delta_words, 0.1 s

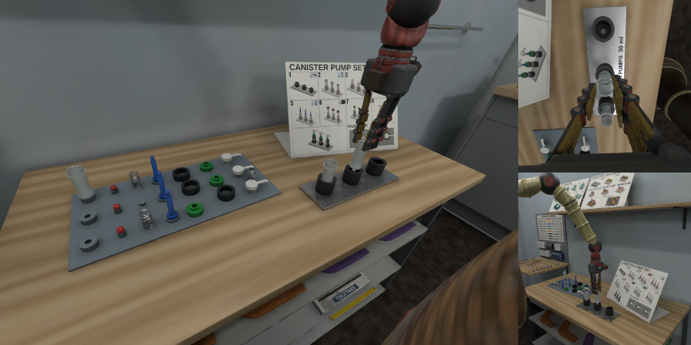R 283 254 533, 0 100 0, 49 0 -87, 28. Base. Camera 397, 3 57 82, 100 -6 0

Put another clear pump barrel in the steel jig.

R down 19 tipaway 0 close 2 B500500500
